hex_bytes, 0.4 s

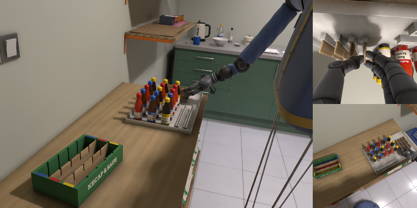R 226 588 1603, -79 58 21, -26 0 -97, 0, tips 0 -11 175, 15 9 177, -15 9 177. Base. Camera 663, 3 39 92, 100 -7 0

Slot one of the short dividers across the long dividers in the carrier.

5318415FA7F68497E8FFF800800800800800800800800800800800800
